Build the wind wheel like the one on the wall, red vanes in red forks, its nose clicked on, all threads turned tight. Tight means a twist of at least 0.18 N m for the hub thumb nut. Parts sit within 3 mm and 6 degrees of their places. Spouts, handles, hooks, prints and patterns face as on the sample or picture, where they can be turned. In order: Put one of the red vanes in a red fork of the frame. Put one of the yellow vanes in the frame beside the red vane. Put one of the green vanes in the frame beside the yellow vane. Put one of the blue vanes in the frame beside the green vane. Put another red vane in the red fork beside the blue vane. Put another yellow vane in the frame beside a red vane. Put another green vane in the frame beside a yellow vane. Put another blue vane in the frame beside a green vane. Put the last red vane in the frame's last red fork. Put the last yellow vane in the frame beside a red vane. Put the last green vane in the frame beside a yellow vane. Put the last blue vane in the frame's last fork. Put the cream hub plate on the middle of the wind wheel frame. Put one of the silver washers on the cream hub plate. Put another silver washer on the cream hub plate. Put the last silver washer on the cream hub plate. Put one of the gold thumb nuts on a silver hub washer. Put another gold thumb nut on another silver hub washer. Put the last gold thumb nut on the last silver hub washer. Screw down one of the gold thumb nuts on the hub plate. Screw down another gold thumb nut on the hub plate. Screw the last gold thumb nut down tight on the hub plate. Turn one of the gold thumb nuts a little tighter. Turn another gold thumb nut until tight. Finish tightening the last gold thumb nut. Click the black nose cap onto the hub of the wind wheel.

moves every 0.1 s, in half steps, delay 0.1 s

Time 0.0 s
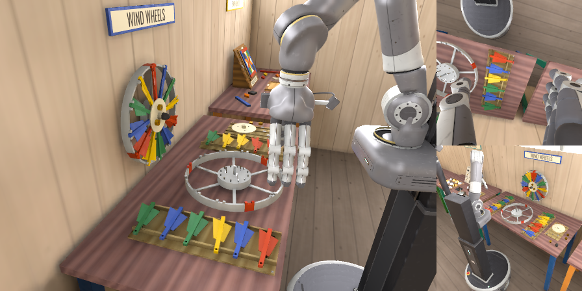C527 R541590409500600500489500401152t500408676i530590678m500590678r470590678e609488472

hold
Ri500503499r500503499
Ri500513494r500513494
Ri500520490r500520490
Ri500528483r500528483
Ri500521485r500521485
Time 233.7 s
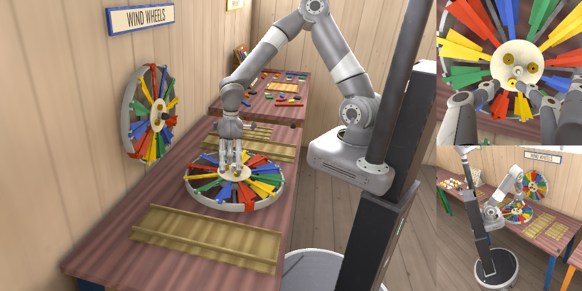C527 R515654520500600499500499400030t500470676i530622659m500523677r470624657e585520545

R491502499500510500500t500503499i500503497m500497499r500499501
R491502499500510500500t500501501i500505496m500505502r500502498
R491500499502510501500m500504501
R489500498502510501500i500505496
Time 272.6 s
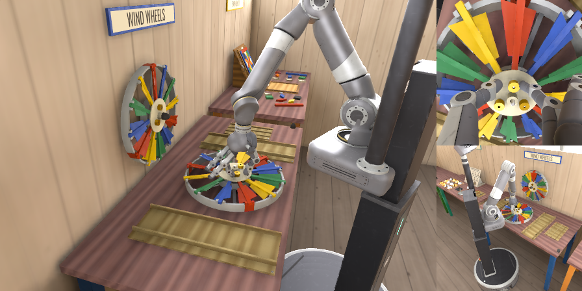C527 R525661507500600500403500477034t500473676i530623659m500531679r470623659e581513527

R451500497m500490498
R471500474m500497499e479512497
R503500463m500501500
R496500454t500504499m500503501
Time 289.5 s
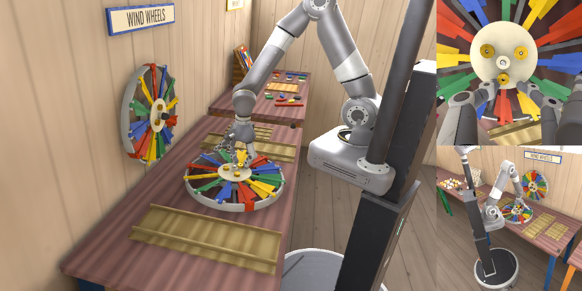C527 R527661525501600500432501573033t500468677i530624657m500525678r470624657e583511527

R489500466t500508498
R530500464t500509498
R540500486t500504499
R531500518t500499500
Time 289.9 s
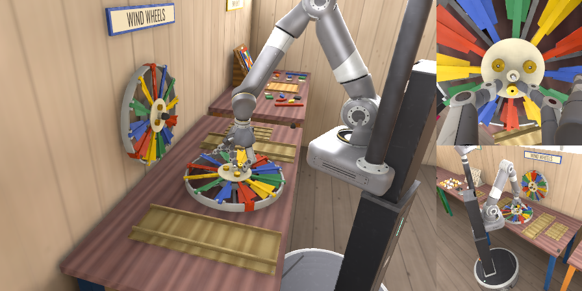C527 R527661518500600500432500573031t500475675i530624657m500529679r470624657e582511522

R537502519m500494499
R541500505m500492499
R519500515m500491498
R484502539m500489498
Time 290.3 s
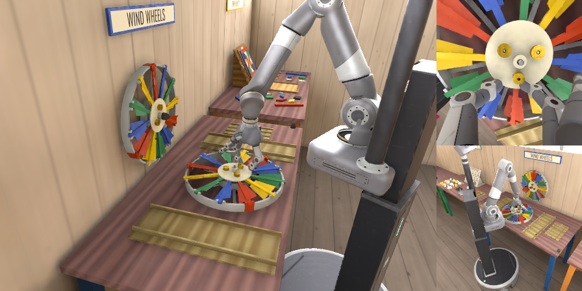C527 R534661521500600500432500574034t500473675i530624657m500530679r470624657e586509522

R459500548
R455500534m500501500
R476500498
R491498467
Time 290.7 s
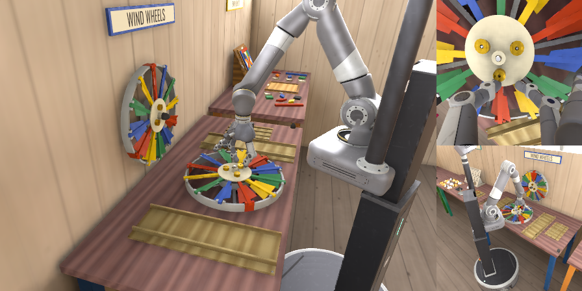C527 R527662529501600500432501574029t500471676i530624657m500523678r470624657e584512527

R475500458
R460500465t500504500e481508494
R488500465t500507499
R530500464t500508499
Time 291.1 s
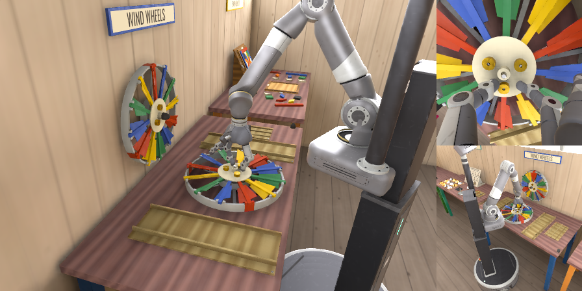C527 R523662521500600500432500573032t500469677i530624657m500525678r470624657e581512525

R540498486
R531498518t500501500
R537502519t500499500
R542502503t500498500m500492499
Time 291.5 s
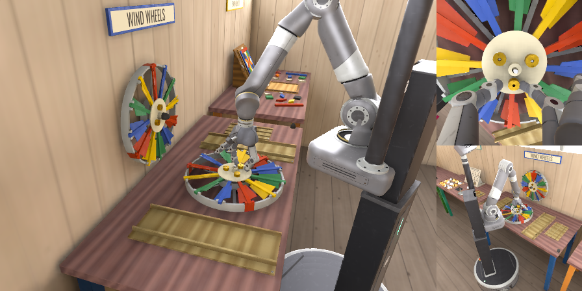C527 R530662520500600500432500573033t500475676i530624657m500531679r470624657e584510523

R519500515m500491498
R484500539m500489498
R461500549
R454500536m500500501
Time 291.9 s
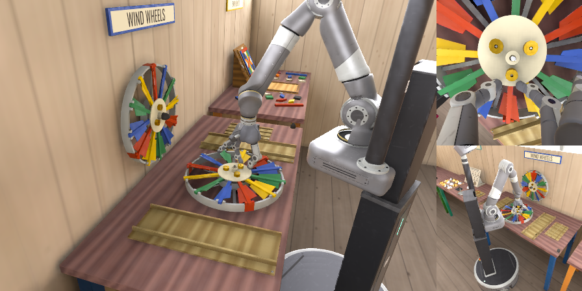C527 R531662526500600500432500574027t500473676i530624657m500523678r470624657e586509525

R473500498m500502501
R491500467m500503500
R476500461t500504499
R462500466t500505499
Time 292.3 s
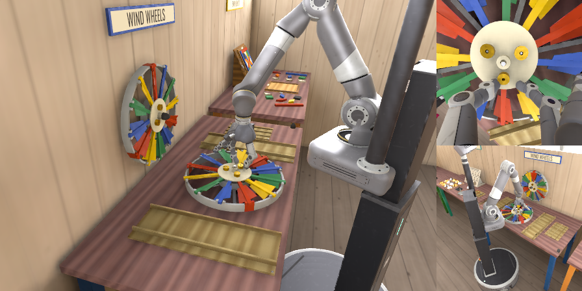C527 R527662525501600500432501573032t500469677i530624657m500524678r470624657e583511526

R489500466t500507498
R528500463t500509498
R540498486t500504499
R531498518t500500501
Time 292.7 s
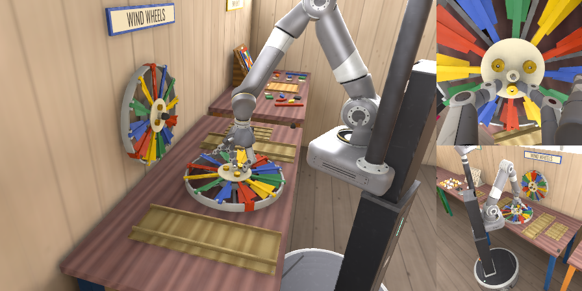C527 R527661518500600500432500573031t500474675i530624657m500528679r470624657e582511522

R537502519t500498501m500494499
R542500503m500492499
R517500514t500499500m500491498
R484500539m500488498
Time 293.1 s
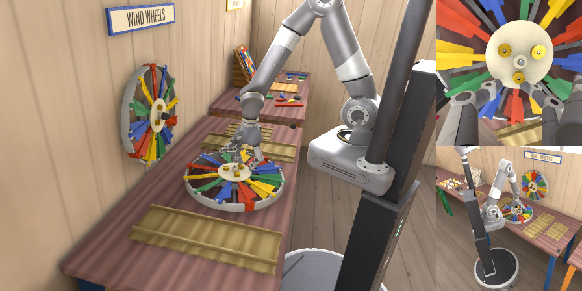C527 R534661521500600500432500574034t500473676i530624657m500531679r470624657e586509522

R461500549m500493498e489518535
R454500536m500501500
R475500499
R491500467
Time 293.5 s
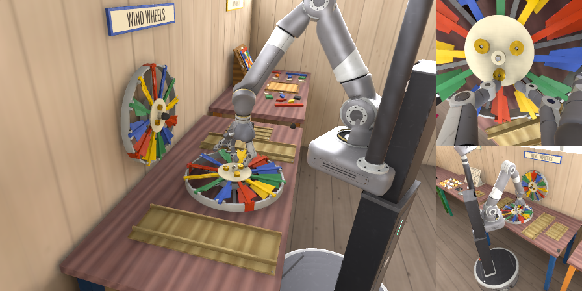C527 R527662529501600500432501574029t500470676i530624657m500522677r470624657e584512528

R476500457t500503499
R460498465t500504499
R488500465t500507498
R528500463t500508498
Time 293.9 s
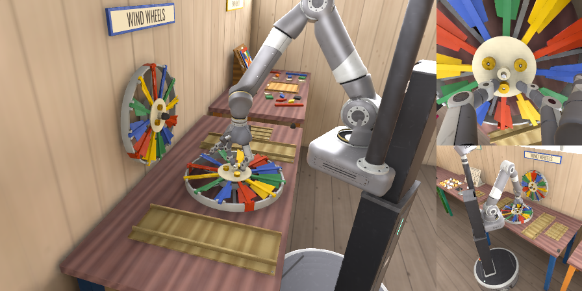C527 R523662521501600500432500573032t500469677i530624657m500524678r470624657e581512525

R540498486t500504499
R531498518t500500501
R537502519t500499501
R543502506m500493498
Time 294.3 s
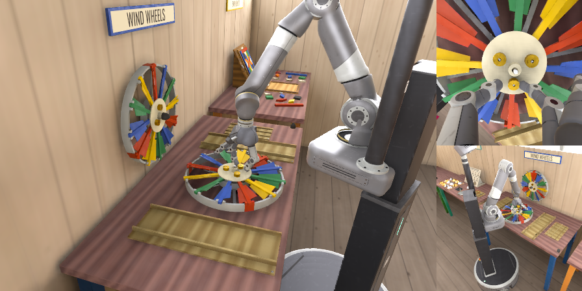C527 R530662520500600500432500573034t500474676i530624657m500531679r470624657e584510523

R519500515m500491498
R490500538m500489498
R485500535
Rm500500501
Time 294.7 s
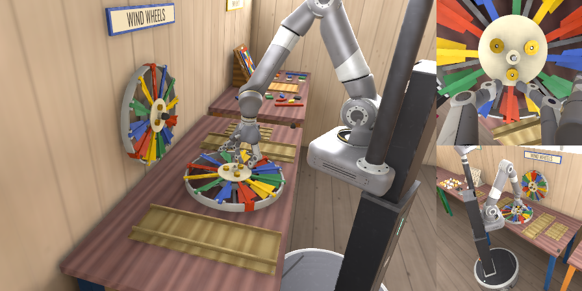C527 R532662526500600500432500574027t500473676i530624657m500523677r470624657e586509525

Rm500503501
hold
hold
hold
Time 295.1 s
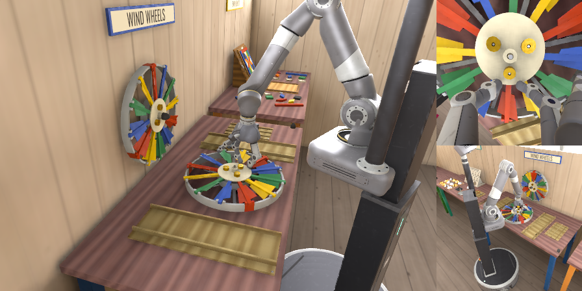C527 R532662526500600500432500574028t500473676i530624657m500525678r470624657e586510525

hold
R494500494499476502500t500498500m500502500
R487500490501452503500
R485500487501436503500
